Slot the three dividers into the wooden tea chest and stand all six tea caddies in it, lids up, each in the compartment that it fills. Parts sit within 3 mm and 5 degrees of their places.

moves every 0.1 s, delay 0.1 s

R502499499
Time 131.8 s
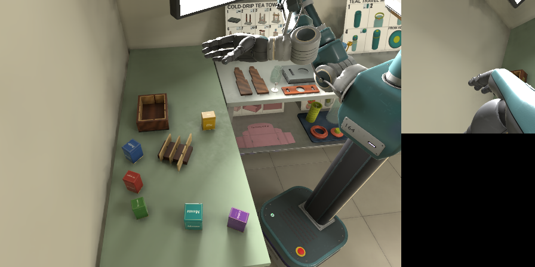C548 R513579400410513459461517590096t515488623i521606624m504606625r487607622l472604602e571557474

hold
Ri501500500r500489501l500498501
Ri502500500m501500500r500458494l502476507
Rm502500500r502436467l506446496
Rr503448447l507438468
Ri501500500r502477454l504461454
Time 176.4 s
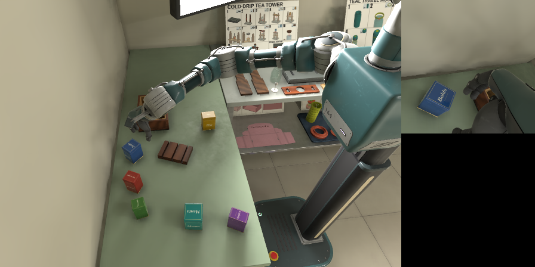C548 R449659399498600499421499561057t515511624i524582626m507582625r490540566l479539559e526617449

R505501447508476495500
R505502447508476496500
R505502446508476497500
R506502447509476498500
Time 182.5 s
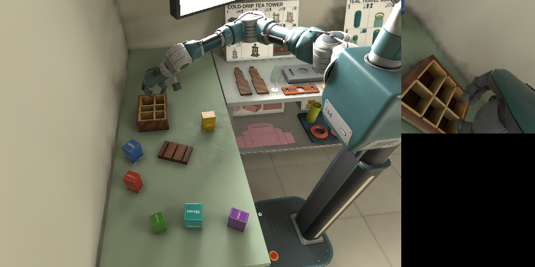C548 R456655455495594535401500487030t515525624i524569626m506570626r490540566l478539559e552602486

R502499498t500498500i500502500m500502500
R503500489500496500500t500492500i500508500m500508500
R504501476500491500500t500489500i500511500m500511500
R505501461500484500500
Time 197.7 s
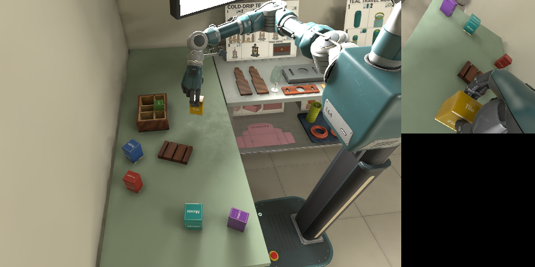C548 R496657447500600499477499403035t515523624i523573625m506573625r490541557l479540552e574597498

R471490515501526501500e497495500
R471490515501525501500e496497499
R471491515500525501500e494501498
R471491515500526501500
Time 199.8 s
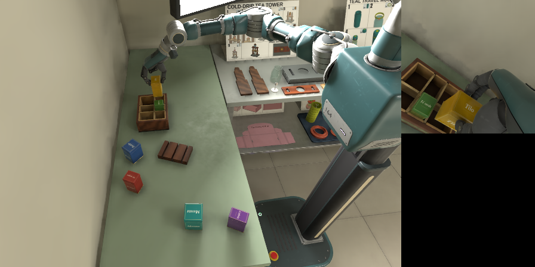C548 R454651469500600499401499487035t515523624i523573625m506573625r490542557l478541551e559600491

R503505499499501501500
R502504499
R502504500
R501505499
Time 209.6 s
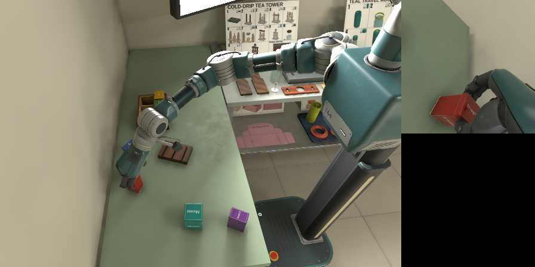C548 R444673364467594512465499406035t515522624i523572625m507573625r490541558l479540553e523618440

R503454510500505500500
R505453523500510500500e502476523
R507459537500515500500r500501499l500501499
R509473549501520500500
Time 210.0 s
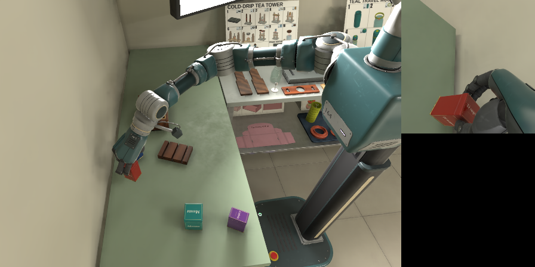C548 R445655371468594515455499411035t515522624i523572625m507573625r490542557l478541552e524608451

R511485555501522500500
R512495558500524500500
R512499559500524500500
R511500558501524500500e521495530
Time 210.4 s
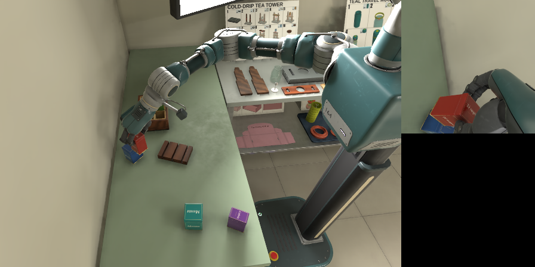C548 R449650392474594523432499426035t515522624i523572625m507573625r490542556l478542551e530606462

R511499558501524500500
R511499558501524500500
R512500559500524500500
R511500556500523500500
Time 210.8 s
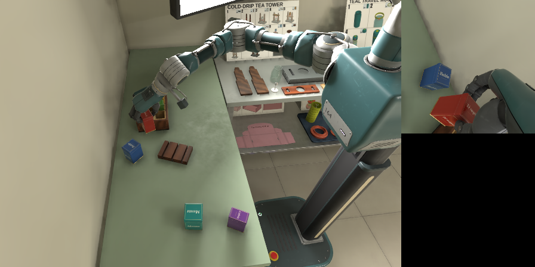C548 R453650417483594531411499454035t515522624i523572625m507573625r490542556l478542551e539605475

R510499552501521500500
R508499541501517499500
R506499529501512500500e509495508
R503499514500506500500
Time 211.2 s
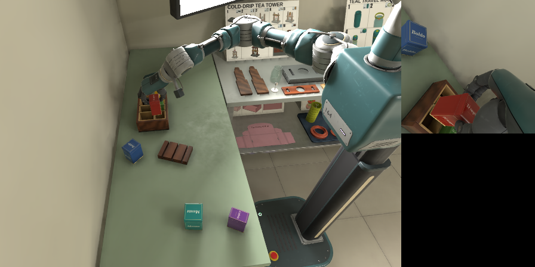C548 R457650439493594534402500482035t515522624i523572625m507573625r490542556l478542551e547604482

hold
R502499499
R502499499501500500500
hold
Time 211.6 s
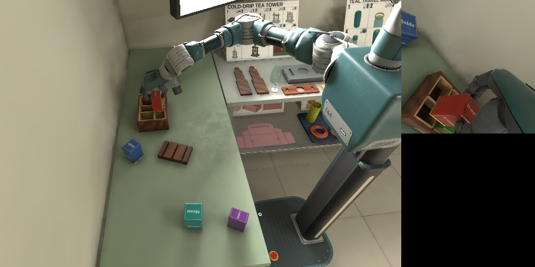C548 R458650443495594535401500488035t515522624i523572625m507573625r490542556l478542551e548603483

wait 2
R501501498
R502504498
R502505498501499500500
R502505498
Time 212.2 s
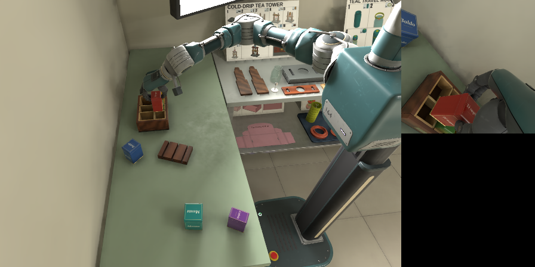C548 R458652443495594535401500488035t515522624i523572625m507573625r490542556l478542551e548603483

R502504498
R502505499
R501504499
R501505499
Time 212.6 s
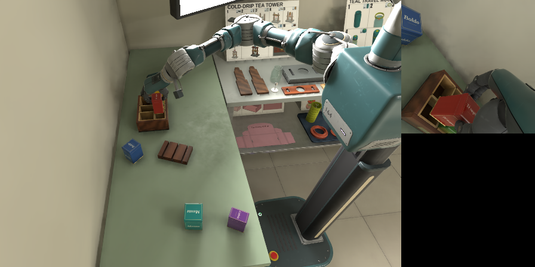C548 R458654443495593536401500487035t515522624i523572625m507573625r490542556l478542551e548604483

R501505499
R501505500
R501504500
R502504499
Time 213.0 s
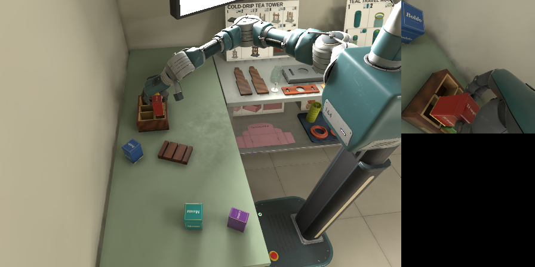C548 R458656443495593536401500487035t515522624i523572625m507573625r490542556l478542551e548605483

R502504499
R501505499
R501505499
R501505499
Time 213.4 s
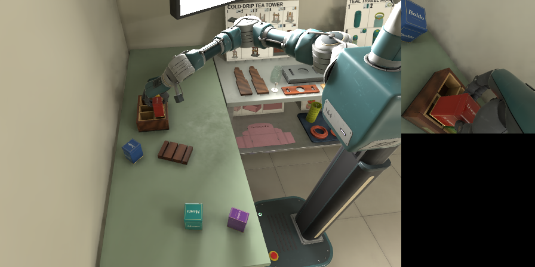C548 R458658443495593536401500487035t515522624i523572625m507573625r490542556l478542551e548605483

R502504499
R502505499
R501505499
R501505499
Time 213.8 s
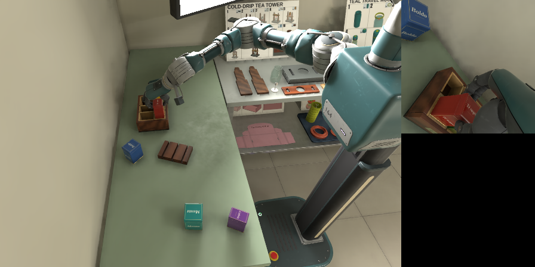C548 R458661443495593536401500487035t515522624i523572625m507573625r490542556l478542551e548606483

R501504499
R502504499
R502505499
R501505499i500492499r500501500
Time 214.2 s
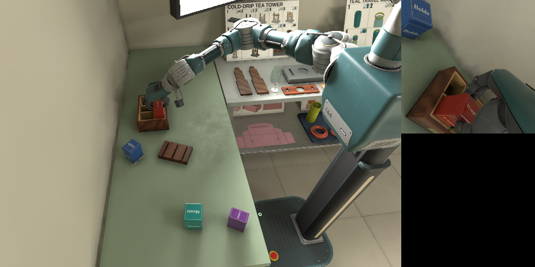C548 R458663443495593536401500487035t515522624i523572625m507573625r490542556l478542551e548607482

R501505499
R501505500
R502505500m499491497
R502504499
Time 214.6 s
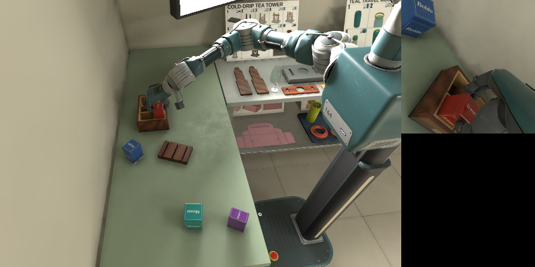C548 R458666443495593536401500487035t515523624i524573625m507573625r490543556l478542551e548608482

R502504499
R501505499
R501505499
R502505499
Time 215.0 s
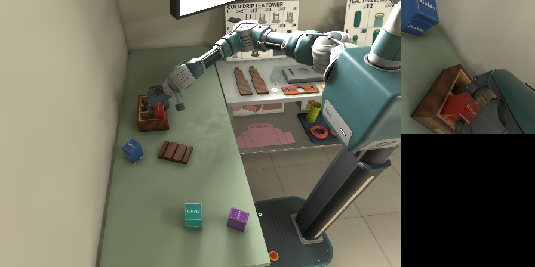C548 R458668443495593536401500487035t515523624i524573625m506572625r490543556l478542551e548609482

R502505499
R502505499
R501505499
R501504499
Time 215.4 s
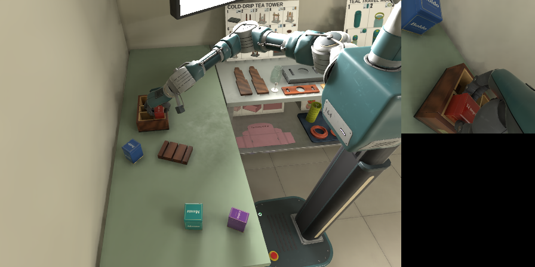C548 R458671443495593536401500487035t515523624i524573625m506572625r490543556l478542551e548610482

R502503499
hold
R501499499
hold
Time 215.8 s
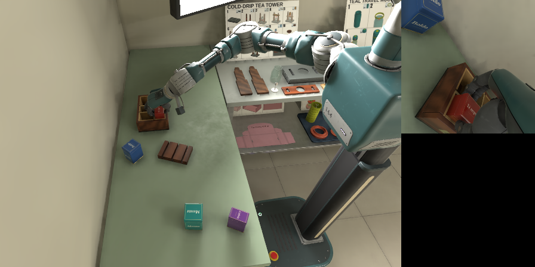C548 R458671443495593536401499487035t515522624i524572625m506572625r490543556l478542551e548610481

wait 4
Rt501512498i499494499m500493498
Rt500504500i500498500m500498500
Rt500499500i500501500m500501500
Rt500499500i500501500
Rt500498500i500502500m500502500
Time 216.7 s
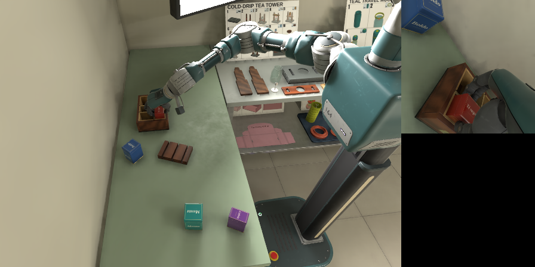C548 R458671443495593536401500487038t515521624i524574626m506574625r490543556l478542551e548610481

Rt500498500i500502500m500502500
Rt500496500i500504500m500504500
Ri500504500m500503500r500499502l500499501
Rt500497500r500497503l500498503
Ri500501500m500501500r500498506l501498506
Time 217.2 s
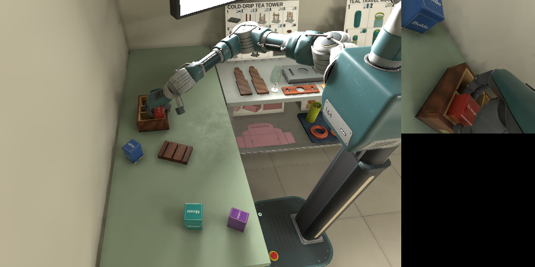C548 R458671443495593536401500487046t515517624i524578626m506578625r490542558l478541552e548610481

R502497499r500500504l501499503
R502489499r500500503
R502477497t500497500i500502500m500502500r500500502l500500502
R504464488498500500500t500492500i500508500m500508500
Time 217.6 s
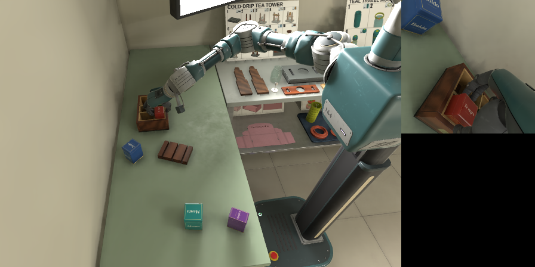C548 R459667443495593536401500487048t515515624i524579626m506579625r490541562l479540556e548609482

R508458477495501500500t500487500i500512500m500512500r500500502
R514468461493502500500r500500502l500500502
R519484448491502499500m500506500r500500502
R521497441489502498500r500500502e485505486
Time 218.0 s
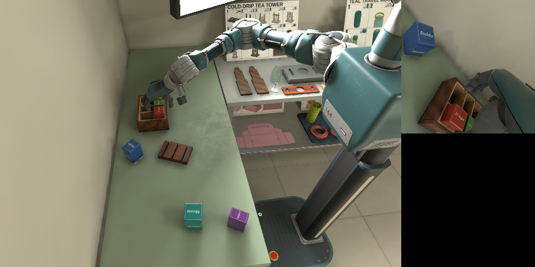C548 R463655431496596529401499489071t515504624i524590626m506590625r490541564l478540558e547607482

R521501441489503499500l501499501e484508483
R521503440489503499500r500499501e484511481
R522505440489502499500e484513479
R521504441489502499500e484514477
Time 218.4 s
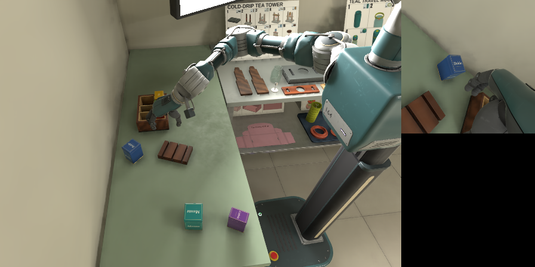C548 R472656403498599511400499493073t515502624i524591626m506591625r490540566l479539560e539611472

R522505441488502499500e485516475
R522504440488502499500e485517472
R522504440489502500500e485518469
R522505440489503500500e486518467
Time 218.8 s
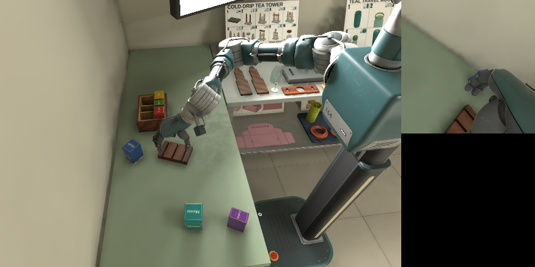C548 R480658381500600497400500495073t515502624i524591626m506591625r490540566l479539560e534616464

R522505441489503500500
R522504441489502500500
R522505441488502500500
R521504443489502500500e495518462
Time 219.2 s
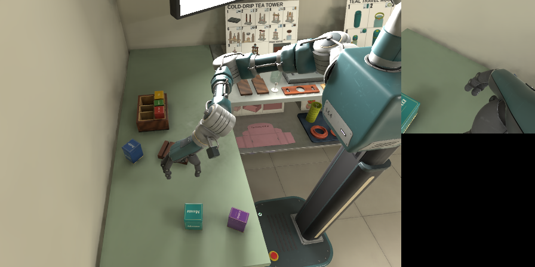C548 R490661352499598479400499499073t515502624i524591626m506591625r490540566l479539560e528627444

R519504448490502500500e496515464
R515503459492501500500e498512471
R512503471494501500500e500510480
R506501485
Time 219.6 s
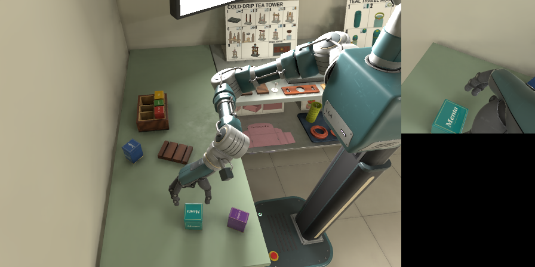C548 R496662336499595469400500501073t515502624i524591626m506591625r490540566l479539560e527631433

hold
hold
hold
R501499499
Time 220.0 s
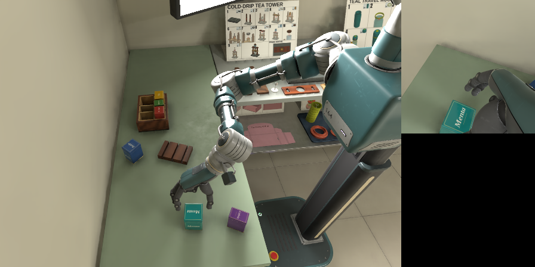C548 R497662333499595467400500502073t515502624i524591626m506591625r490540566l479539560e527632431

R501501499
R501508499
R500516500500500499500
R500521500
R500523500
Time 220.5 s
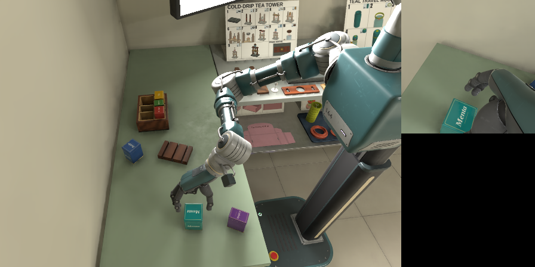C548 R497667333500594467400501502073t515502624i524591626m506591625r490540566l479539560e529635431

R501521499500499500500
R501518499t500503500i500498500m500497500
R501510499t500509500i500493500m500492500
R502504500t500512500i500489500m500488500
